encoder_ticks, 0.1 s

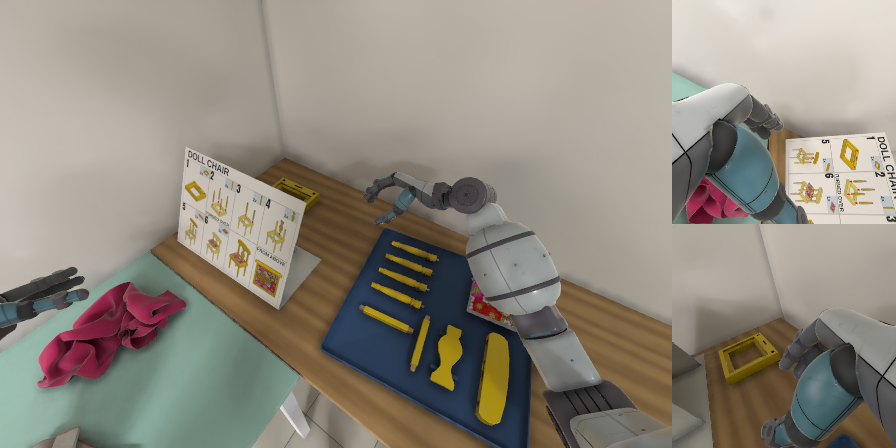R joints 32 30 0 104 67 -61 18, 715 -238 146, 8 73 -67, 99 1 12, 66, tips 21 14 153, 30 101 155, 6 101 155. L joints 1 27 32 126 64 -56 76, 558 421 214, 58 -79 -22, -68 -61 41, 119, tips 21 13 152, 30 -130 154, 6 -130 154. Torso joints 497. Base. Head -12 47. Camera 183 -16 684, 67 -14 -73, -20 -98 0
2408,2388,2049,3227,2813,1359,2257,66,21,14,153,30,101,155,6,101,155,2059,2354,2415,3478,2777,1406,2910,119,21,13,152,30,-130,154,6,-130,154,497,0,0,2048,1914,2582

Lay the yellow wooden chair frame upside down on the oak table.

2504,2385,1952,3166,2775,1334,2175,62,21,13,153,30,99,155,6,99,155,2059,2354,2416,3478,2779,1406,2910,119,21,13,152,30,-130,154,6,-130,154,497,0,0,2048,1914,2582
